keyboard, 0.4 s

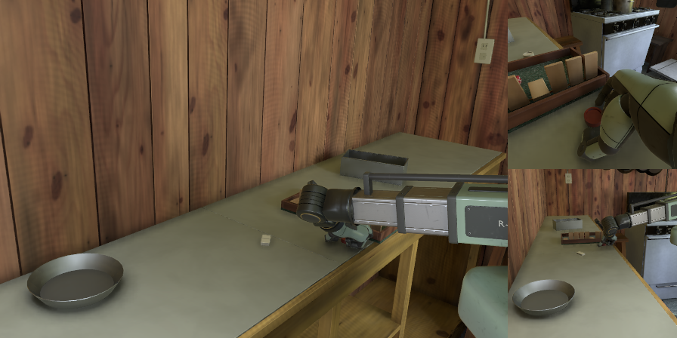R 261 579 1148, 1 83 56, 100 -2 2, 26, tips 17 18 106, 16 75 108, 6 44 74, -10 40 66. Camera 1487, 1 32 95, 100 -3 0

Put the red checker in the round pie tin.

> r1 w1 x9 thumb 0 2 0 index 0 -6 0
